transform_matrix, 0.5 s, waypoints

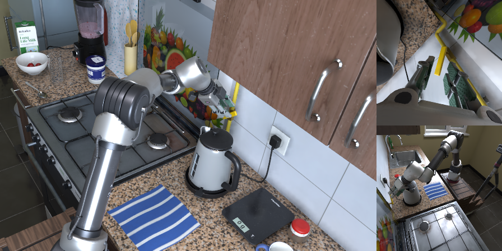R 960 165 262, 64 -12 -76, 70 51 51, 33. Camera 82 -618 1088, 52 58 -62, 79 -60 11
matrix: -0.321 0.698 0.640 0.960 0.854 0.506 -0.123 0.165 -0.410 0.507 -0.759 0.262; gripper: 0.033

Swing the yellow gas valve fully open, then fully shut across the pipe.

matrix: -0.320 0.696 0.643 0.986 0.853 0.507 -0.123 0.160 -0.412 0.509 -0.756 0.236; gripper: 0.014
